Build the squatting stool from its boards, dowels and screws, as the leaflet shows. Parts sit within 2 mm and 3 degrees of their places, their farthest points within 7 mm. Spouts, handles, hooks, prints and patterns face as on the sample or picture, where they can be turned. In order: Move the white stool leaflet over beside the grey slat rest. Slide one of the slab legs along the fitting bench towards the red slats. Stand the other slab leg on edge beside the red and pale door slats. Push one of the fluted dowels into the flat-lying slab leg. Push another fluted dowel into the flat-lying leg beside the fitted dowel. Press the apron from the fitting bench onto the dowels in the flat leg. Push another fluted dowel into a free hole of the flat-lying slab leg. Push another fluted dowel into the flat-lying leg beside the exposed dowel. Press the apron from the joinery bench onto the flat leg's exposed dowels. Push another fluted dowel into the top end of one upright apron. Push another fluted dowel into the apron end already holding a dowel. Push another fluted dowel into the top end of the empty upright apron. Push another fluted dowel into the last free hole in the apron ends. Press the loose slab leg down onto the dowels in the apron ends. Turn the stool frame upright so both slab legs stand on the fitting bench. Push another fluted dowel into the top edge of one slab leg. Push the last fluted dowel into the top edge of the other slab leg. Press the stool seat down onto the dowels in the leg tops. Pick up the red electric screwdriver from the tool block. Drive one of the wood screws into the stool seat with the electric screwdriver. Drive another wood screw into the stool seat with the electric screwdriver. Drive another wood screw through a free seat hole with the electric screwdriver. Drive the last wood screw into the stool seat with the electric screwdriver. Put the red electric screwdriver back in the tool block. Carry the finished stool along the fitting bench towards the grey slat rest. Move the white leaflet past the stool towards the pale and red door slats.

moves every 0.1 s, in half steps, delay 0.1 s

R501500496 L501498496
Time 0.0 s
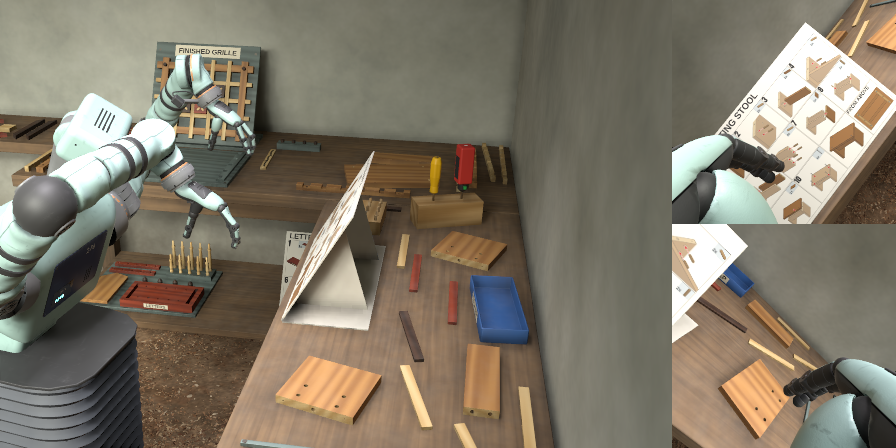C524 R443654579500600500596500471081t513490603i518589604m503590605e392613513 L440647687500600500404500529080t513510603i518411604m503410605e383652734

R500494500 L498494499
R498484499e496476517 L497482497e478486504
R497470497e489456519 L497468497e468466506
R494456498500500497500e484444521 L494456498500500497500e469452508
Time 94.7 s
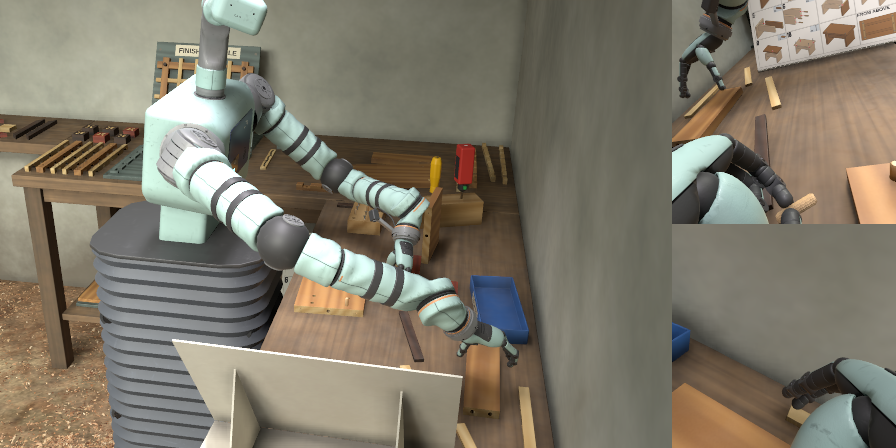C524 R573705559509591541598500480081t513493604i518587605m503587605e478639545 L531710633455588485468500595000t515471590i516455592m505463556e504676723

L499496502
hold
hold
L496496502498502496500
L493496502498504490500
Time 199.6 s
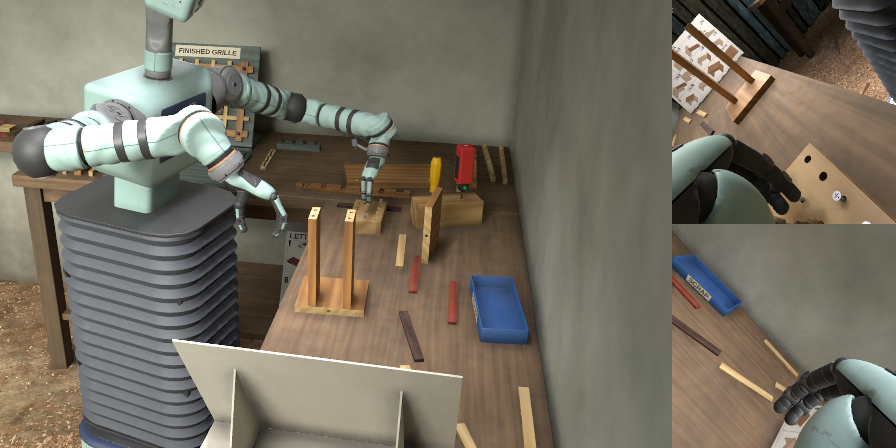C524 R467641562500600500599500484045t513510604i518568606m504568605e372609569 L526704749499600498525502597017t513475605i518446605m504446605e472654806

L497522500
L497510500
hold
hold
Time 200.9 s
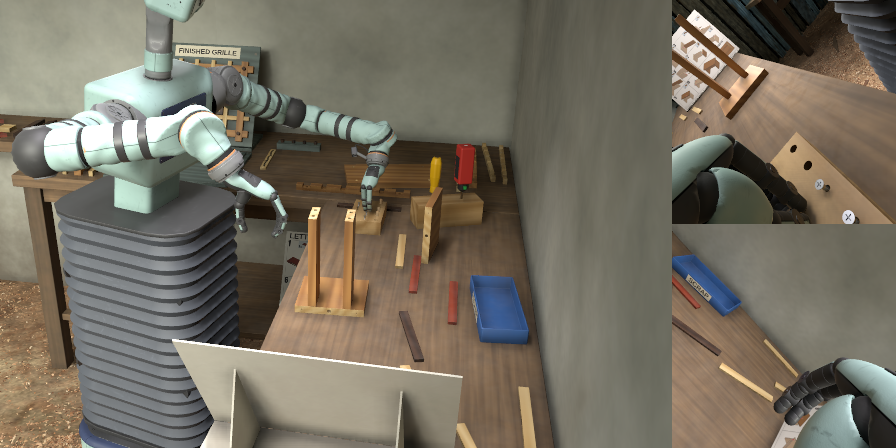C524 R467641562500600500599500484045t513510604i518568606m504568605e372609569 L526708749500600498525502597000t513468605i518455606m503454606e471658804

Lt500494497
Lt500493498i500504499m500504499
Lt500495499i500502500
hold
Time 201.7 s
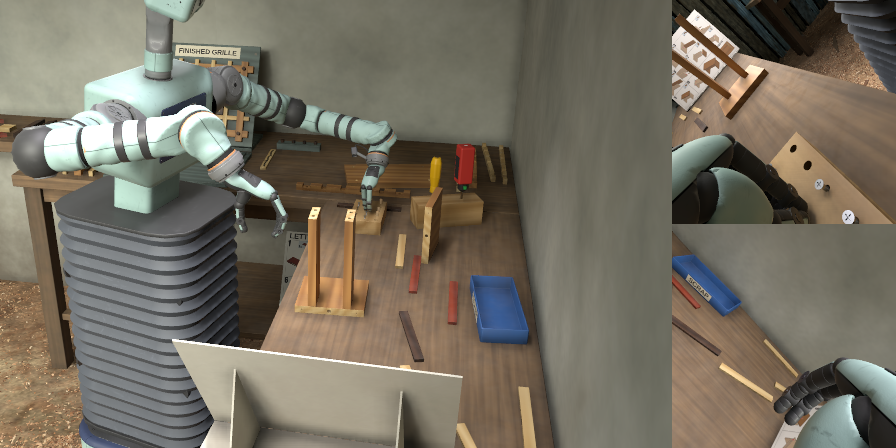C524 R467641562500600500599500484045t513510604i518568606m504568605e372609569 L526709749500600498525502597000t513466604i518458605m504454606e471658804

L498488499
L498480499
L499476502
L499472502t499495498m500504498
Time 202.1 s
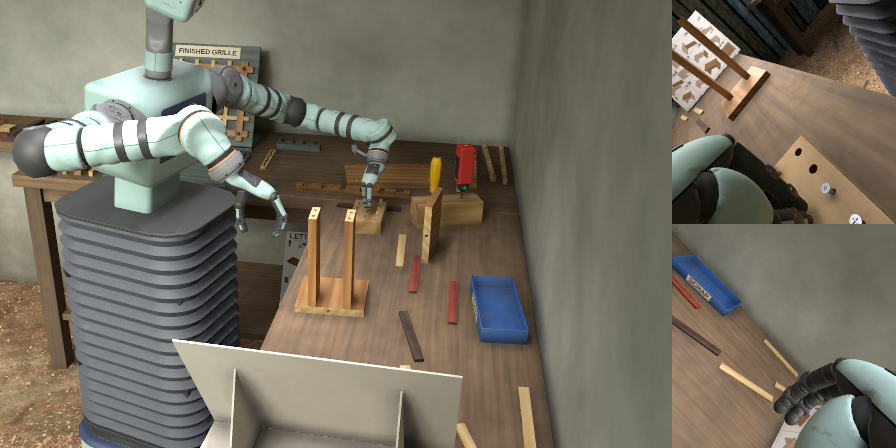C524 R467641562500600500599500484045t513510604i518568606m504568605e372609569 L527706748500600499525502597000t513466604i518458605m504454606e471657805

L499460502i500502499
L497448495
L494444468
L490442438m500505498
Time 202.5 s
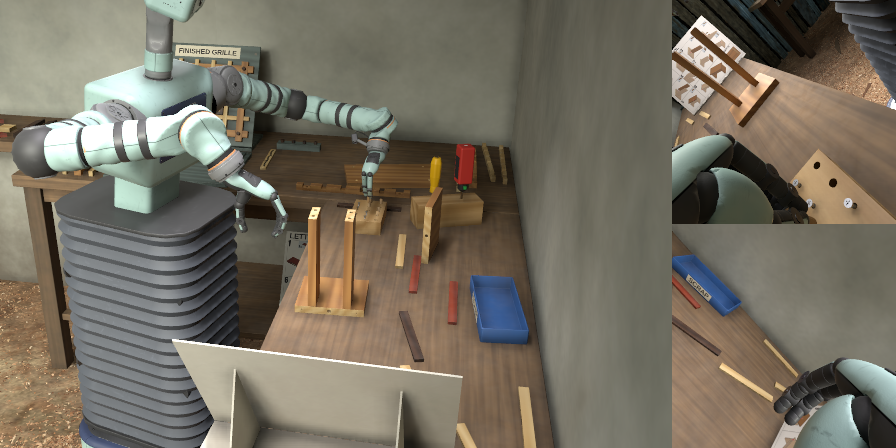C524 R467641562500600500599500484045t513510604i518568606m504568605e372609569 L526697747500600499525501597000t513466604i518458605m503454606e472652807

L486450419497500500500
L484458409t499494499
L485460405t499494498m501505497
L484460406
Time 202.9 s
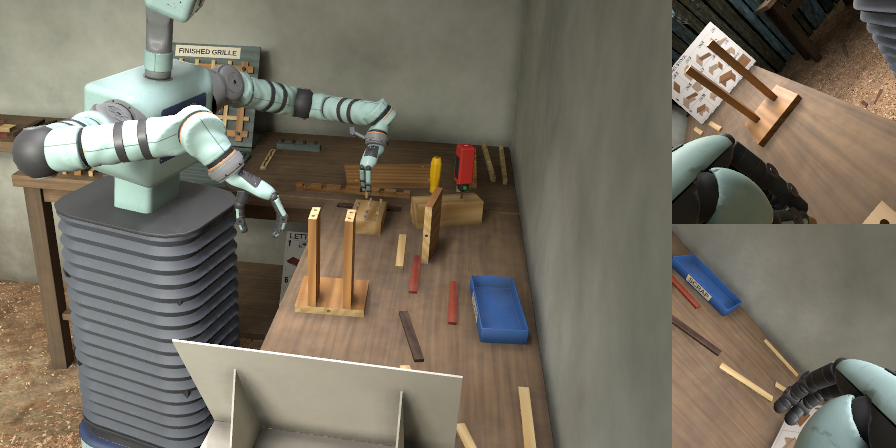C524 R467641562500600500599500484045t513510604i518568606m504568605e372609569 L524687729500600498525502597000t513466604i518458605m503454606e478650802

L484460406497500500500t500494498i499503499m501504498
L484460406
L484462406497500500500
L484462406
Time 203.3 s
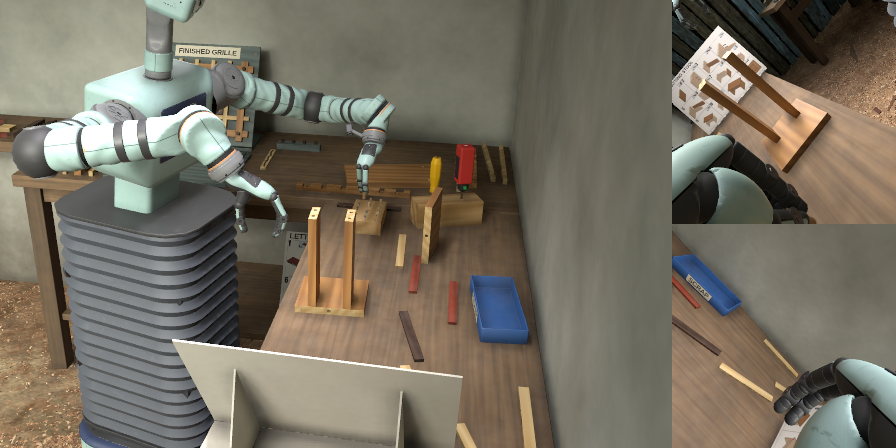C524 R467641562500600500599500484045t513510604i518568606m504568605e372609569 L521679707500600497525503597000t513466604i517459605m503454606e487649790

L485460407497500500500
L485460407
L485460407497500500500e527496420
L484460409
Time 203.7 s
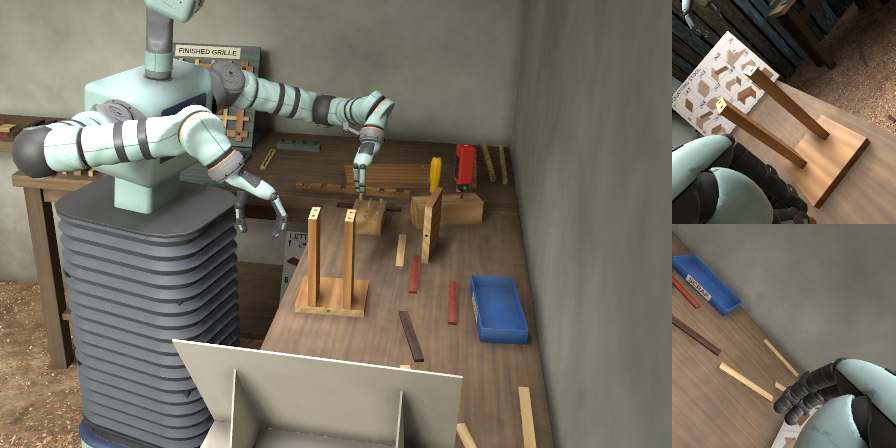C524 R467641562500600500599500484045t513510604i518568606m504568605e372609569 L518671686499600497525504597000t513466604i517459605m504454606e496647775

L482462408496498499500
L484462406
L485460407497500500500
L485460407497500500500
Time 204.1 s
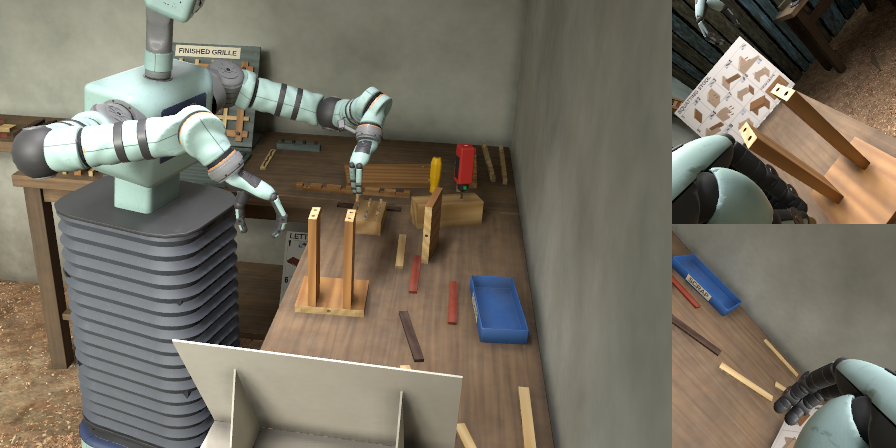C524 R467641562500600500599500484045t513510604i518568606m504568605e372609569 L514663664499600495524505597000t513466604i517459605m504454606e501644756

L484462409
L484460409496500499500
L485460410
L487464412
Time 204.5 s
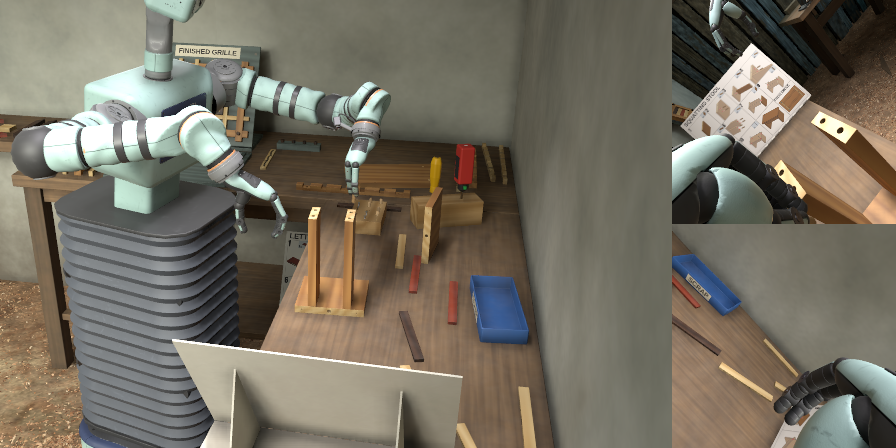C524 R467641561500600500599500484045t513510604i518568606m504568605e371609569 L511654643499600494525506597000t513466604i517459605m504454606e501637736

L487482420497500500500
L489502437
L495516466
L501522493
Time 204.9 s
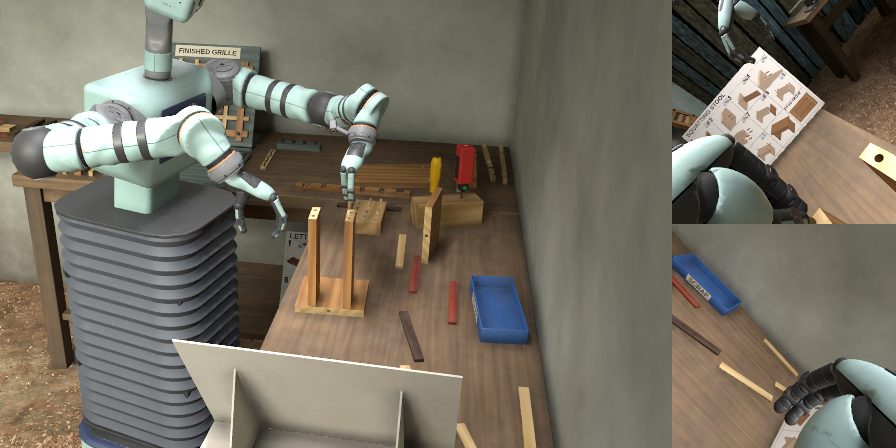C524 R467641561500600500599500484045t513510604i518568606m504568605e372609569 L509652626498600494525507597000t513466604i517459605m504454606e496631718

L502514504
hold
hold
hold
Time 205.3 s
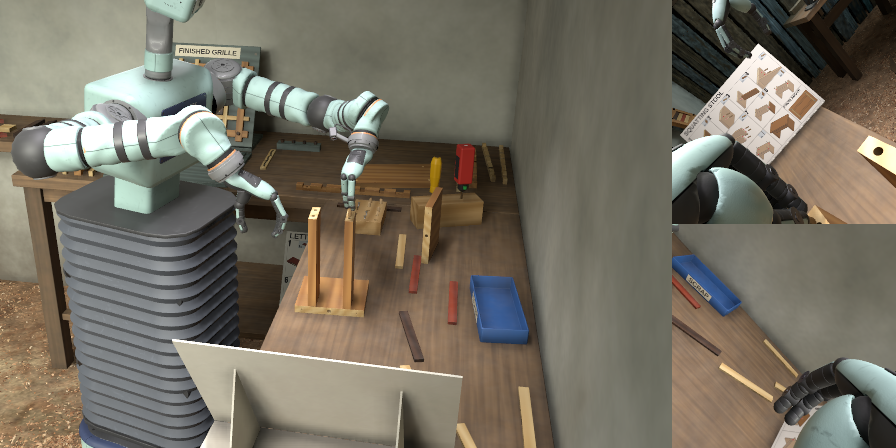C524 R467641562500600500599500484045t513510604i518568606m504568605e372609569 L509655626498600493525507597000t513466604i517459605m504454606e495633717

hold
hold
L499496507
hold
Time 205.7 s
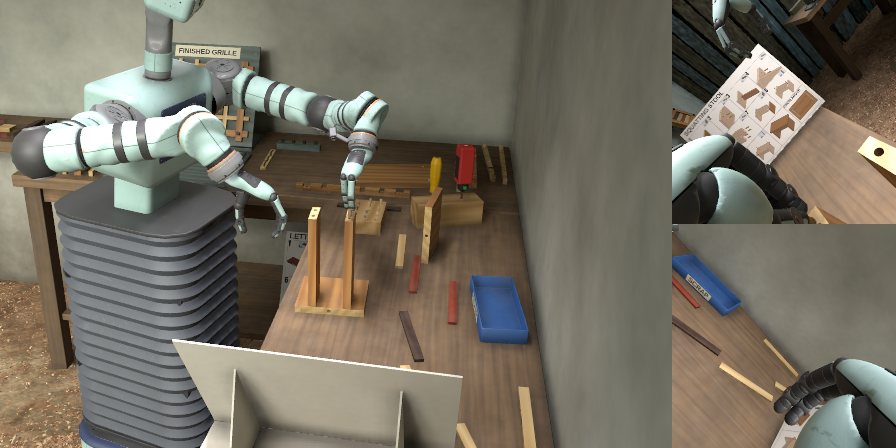C524 R467641561500600500599500484045t513510604i518568606m504568605e371609569 L509655626498600493525507597000t513466604i517459605m504454606e495633717

hold
hold
L498500506
L498502509
L500502506
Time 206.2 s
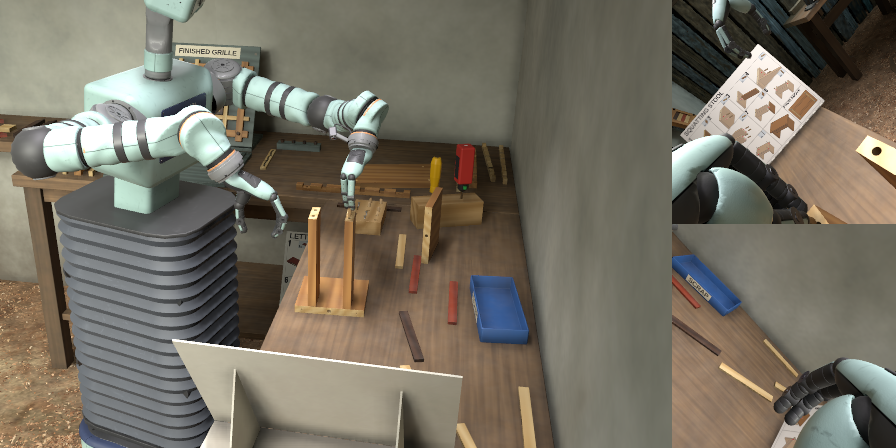C524 R467641562500600500599500484045t513510604i518568606m504568605e371609569 L509655626498600493525507597000t513466604i517459605m504454606e495633718

L500502503
L499502502
L499502502
hold
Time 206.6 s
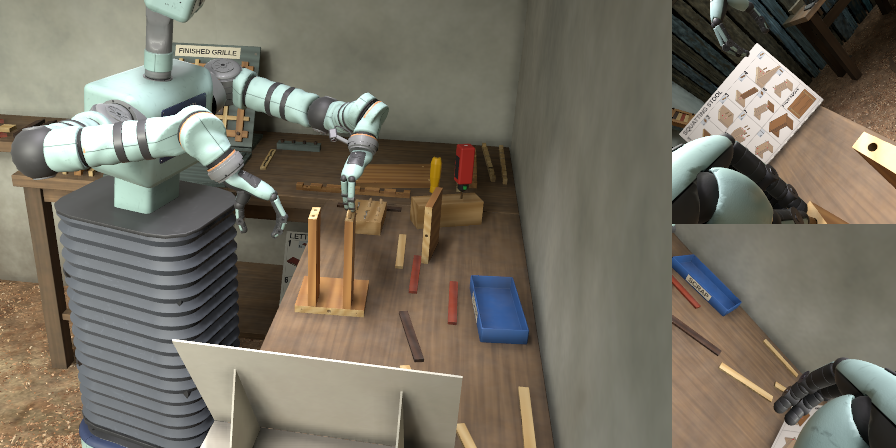C524 R467641562500600500599500484045t513510604i518568606m504568605e371609569 L509657626498600493525507597000t513466604i517459605m504454606e495634718

hold
hold
L497498503
L497500503t500495499i500501500m500503499
Lt500498500m500501500
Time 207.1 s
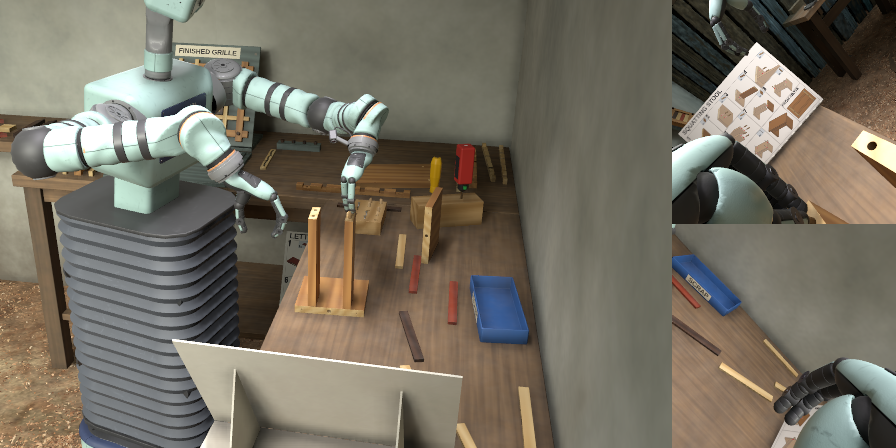C524 R467641562500600500599500484045t513510604i518568606m504568605e371609569 L509657626498600493525507597000t513466605i517459605m504454606e495634718

Lt500501500i500499500m500499500
Li500499500m500499500
Lt500502500i500497500m500498500
Lt500502499i500496500m500497499
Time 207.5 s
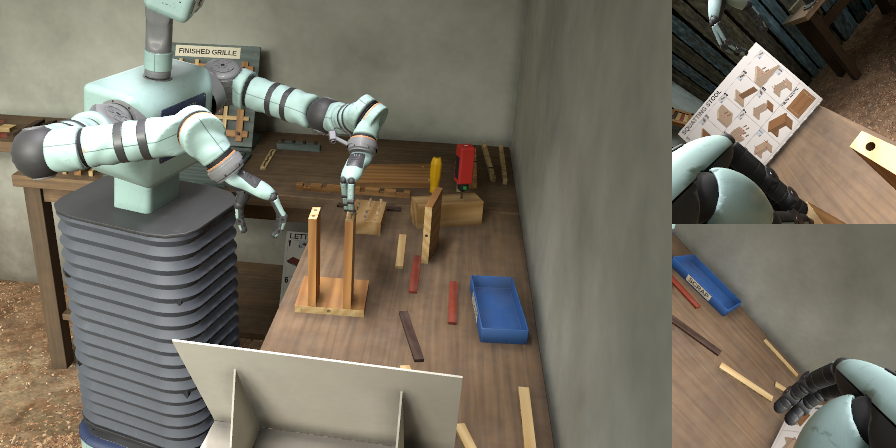C524 R467641562500600500599500484045t513510604i518568606m504568605e372609569 L509657626498600493525507597000t513469605i517459605m503452606e495634718

Lt500505499i500487501m500494499
Lt500506499i500482499m500493499
Lt500505500i500482497m500495500
Li500492498m500498500
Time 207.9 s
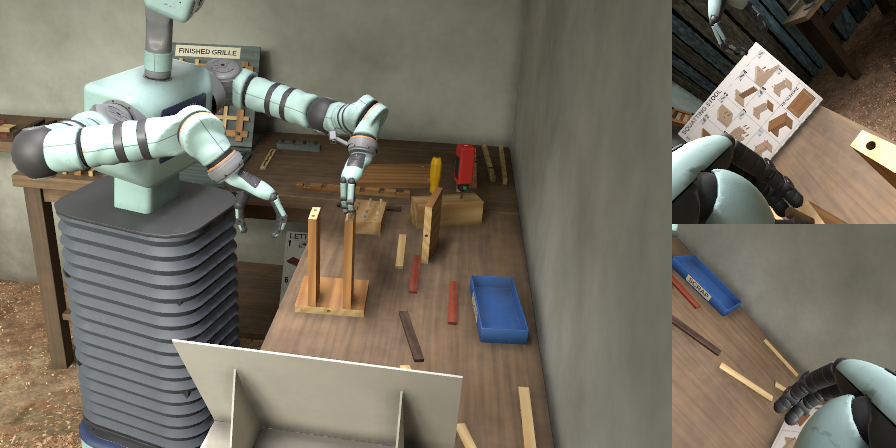C524 R467641562500600500599500484045t513510604i518568606m504568605e372609569 L509657626498600493525507597014t513474604i517448605m503446605e495634718

Li500500501
Li500504502
L499492504
L499476504
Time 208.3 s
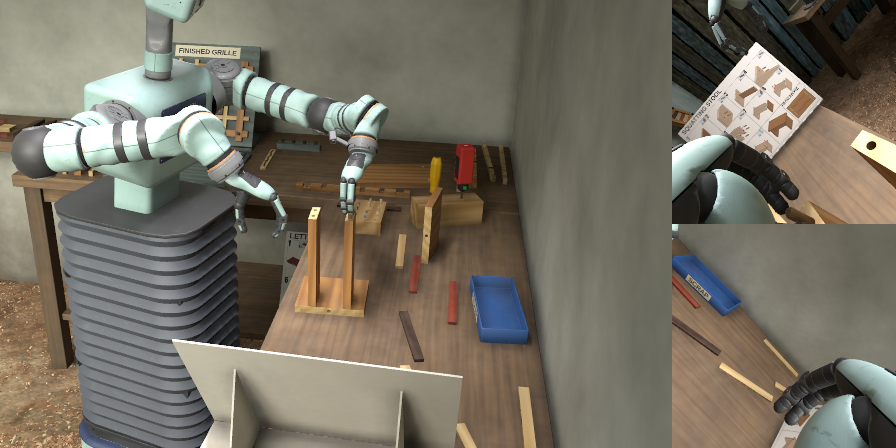C524 R467641562500600500599500484045t513510604i518568606m504568605e371609569 L509657626498600493525507597018t513476604i517444605m503445605e495634718

L499462502
L495470490
L493484481
L495494482
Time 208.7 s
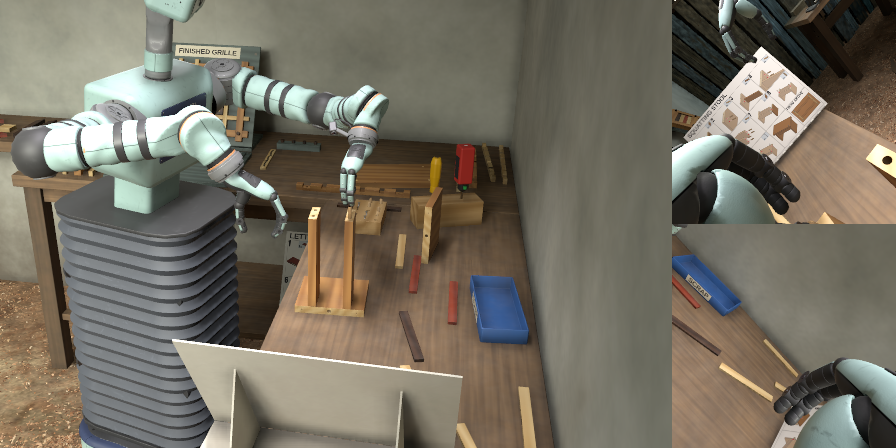C524 R467641562500600500599500484045t513510604i518568606m504568605e371609569 L509652624498600493525507597018t513476604i517445605m503445605e495631716

L496500489
L497508497
L497514503
L499524507
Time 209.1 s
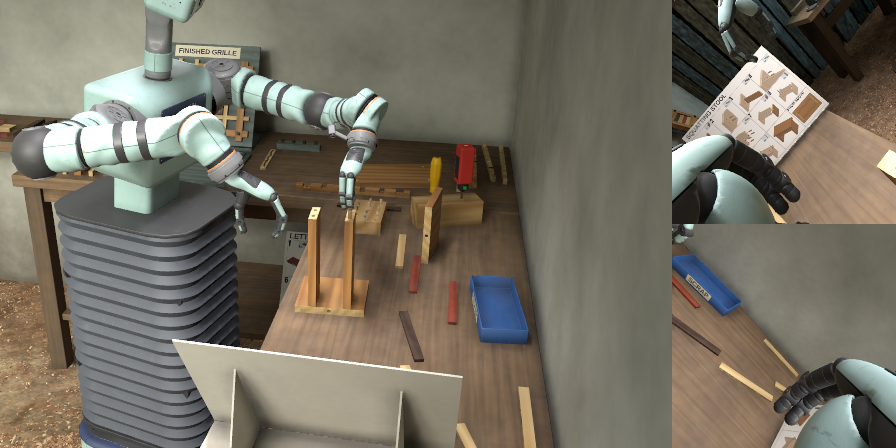C524 R467641561500600500599500484045t513510604i518568606m504568605e372609569 L508653622498600493525507597017t513476604i517445605m503445605e493630713

L501532508
L499536507
L500538506t500503501
L502528504t501504501
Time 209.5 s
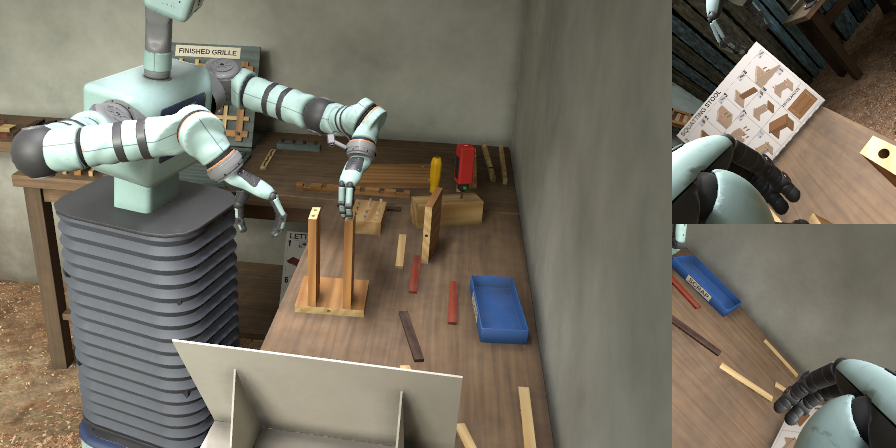C524 R467641562500600500599500484045t513510604i518568606m504568605e372609569 L508658623499600493525508597013t511471603i517446605m503445605e493634714

Lt502508503
Lt503511504
Lt504513504
Lt504515505
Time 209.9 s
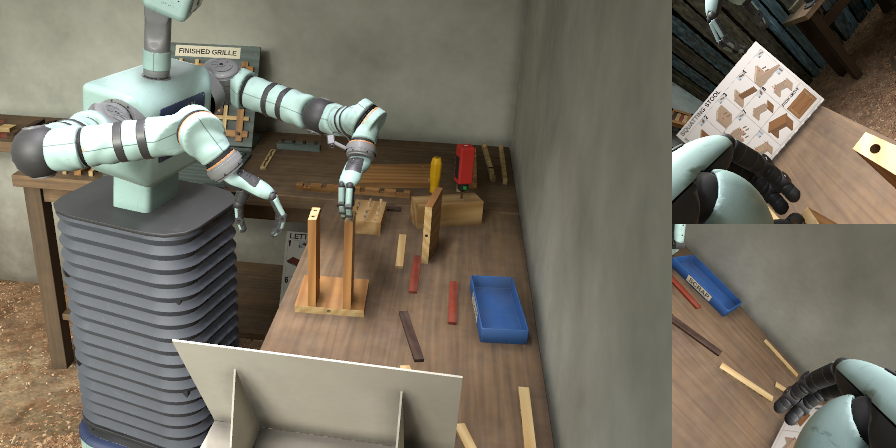C524 R467641562500600500599500484045t513510604i518568606m504568605e372609569 L508659623499600493525507597009t511467601i517446605m503445605e493634714

Lt504517505
L502522501t504519505
L502512501t505518504
L502496501t505518503
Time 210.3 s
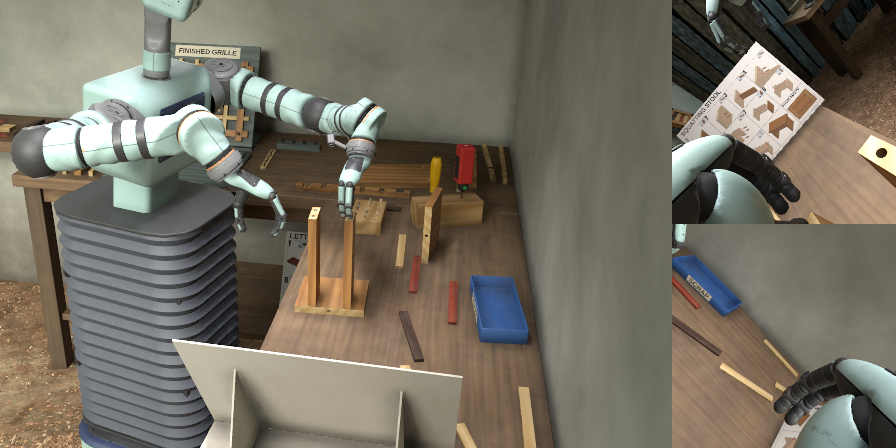C524 R467641562500600500599500484045t513510604i518568606m504568605e372609569 L508658623499600493525507597013t511472604i517446605m503445605e493634714

L503464508
L503446527t501507500
L507474562t498493499
L512512590t497489498
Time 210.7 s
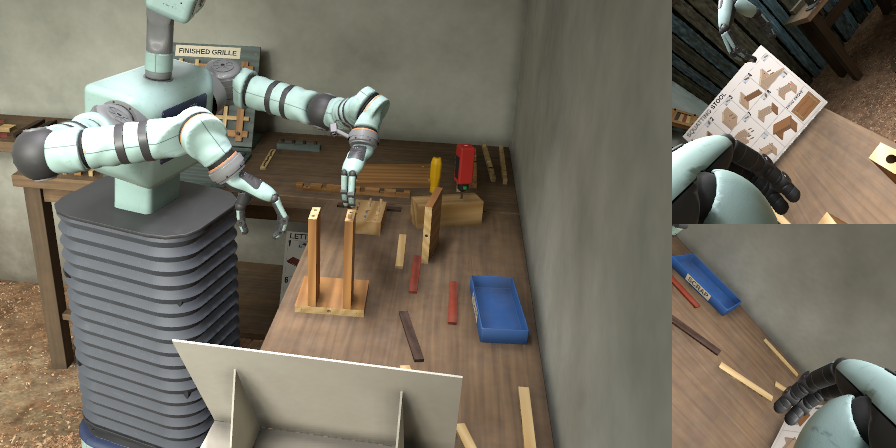C524 R468641561500600500599500484045t513510604i518568606m504568605e372609569 L509652626499600493525507597028t516486606i517445605m503445605e495631716

L518532598500500500500
L521538598
L521540595503500500500
L518538595
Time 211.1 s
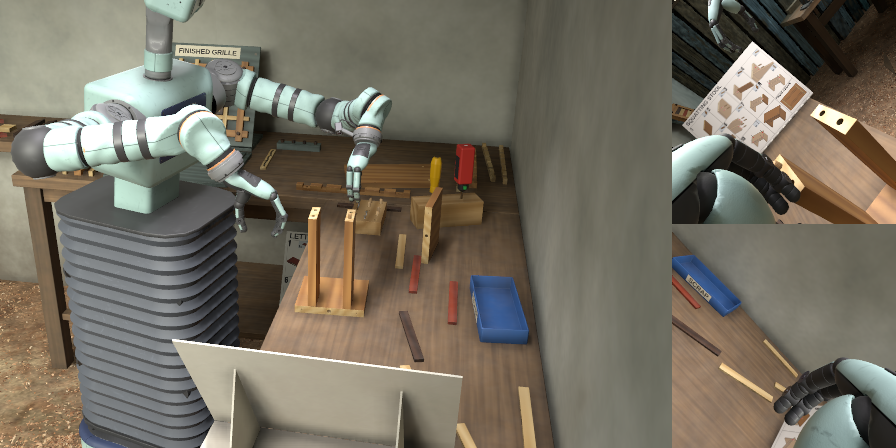C524 R467641562500600500599500484045t513510604i518568606m504568605e371609570 L513659647499600493524507597019t513477605i517446605m503445605e500639735

L517536597503500503500
L518538598
L519538596
L519538596503500500500
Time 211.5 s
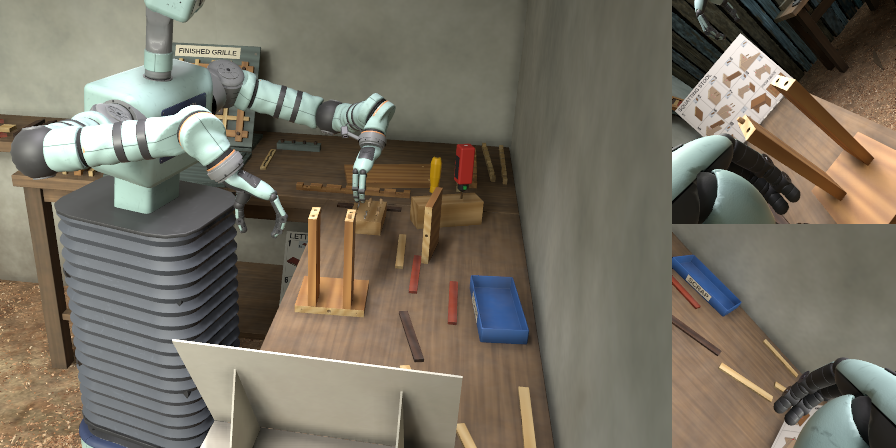C524 R467641562500600500599500484045t513510604i518568606m504568605e371609570 L517668668499600494524506597018t513476604i517446605m503445605e500646755

L518538595
L519538596
L519536594
L518536595503500500500
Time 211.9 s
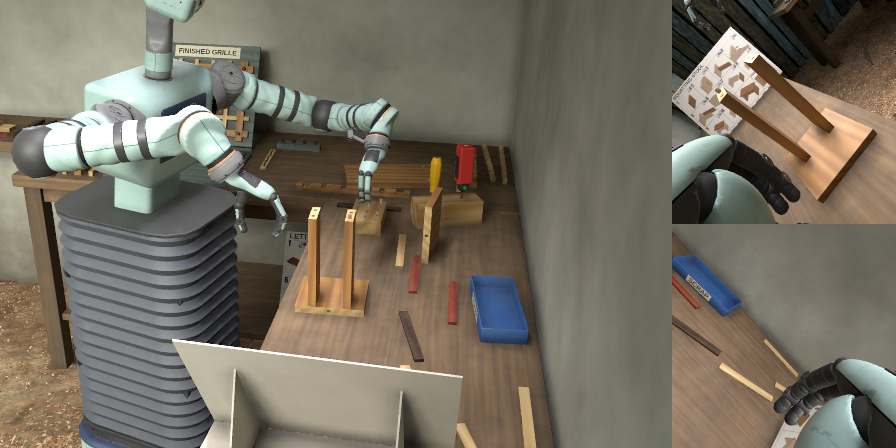C524 R467641562500600500599500484045t513510604i518568606m504568605e371609569 L522677689499600495524505597018t513476604i517446605m503445605e495650772

L518536595
L518538595e469512550
L519538594503500500500e469512545
L518536592
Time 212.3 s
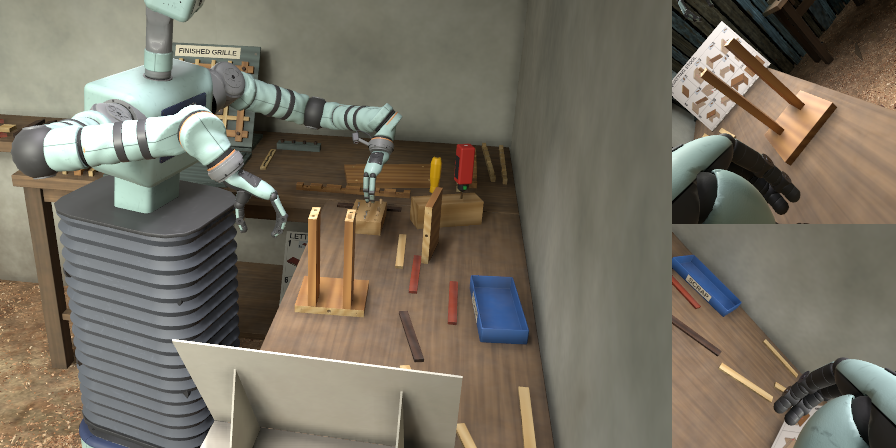C524 R467641562500600500599500484045t513510604i518568606m504568605e371609569 L526686710499600496524504597018t513476604i517446605m503445605e488652787

L518536592
L518534592503500500500
L516532585
L512528571
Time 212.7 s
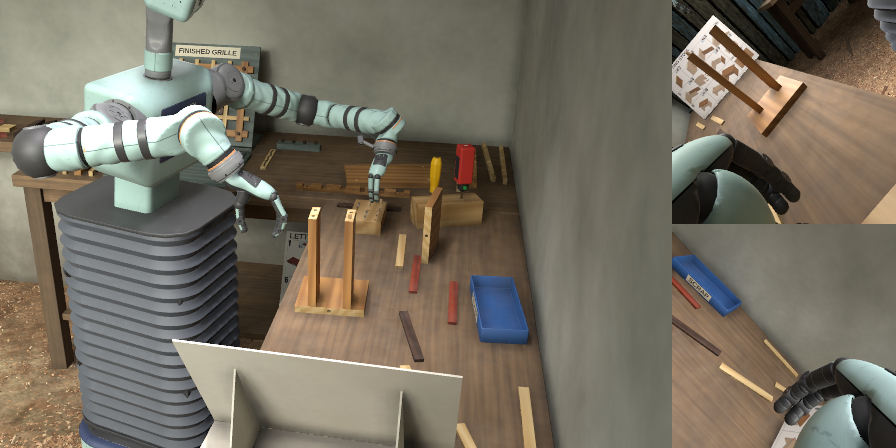C524 R467641562500600500599500484045t513510604i518568606m504568605e372609569 L530694731499600497524503597018t513476604i517446605m503445605e481653796

L509520550
L503510530
L501502511
hold
